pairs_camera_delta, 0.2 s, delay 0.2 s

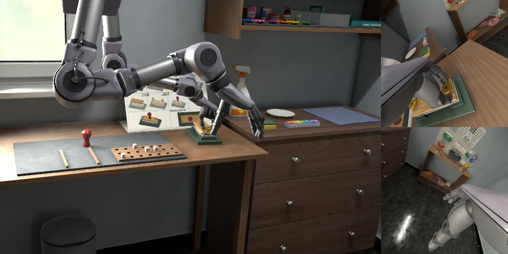R 121 12 1162, -6 96 29, 99 1 16, 96, tips 15 -12 123, 26 105 124, 5 106 125, -16 106 122, -40 102 103. L 76 -1 1883, -6 96 28, -91 6 -40, 27, tips 14 -26 124, 22 -68 126, 5 -67 125, -12 -41 59, -27 -39 54. Base. Camera 1413, 6 -96 -29

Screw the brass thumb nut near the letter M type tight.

R: position x=+0 y=+0 z=+0 thumb thumb_x=+0 thumb_y=+0 thumb_z=+0 | L: position x=+2 y=+1 z=+0 rotation rx=+3.4 ry=-46.2 rz=-13.9 grip=-1 thumb thumb_x=+1 thumb_y=+0 thumb_z=+0 index index_x=+0 index_y=+0 index_z=+0 middle middle_x=+0 middle_y=+0 middle_z=+0 ring ring_x=+0 ring_y=+0 ring_z=+5 little little_x=+0 little_y=+1 little_z=+3
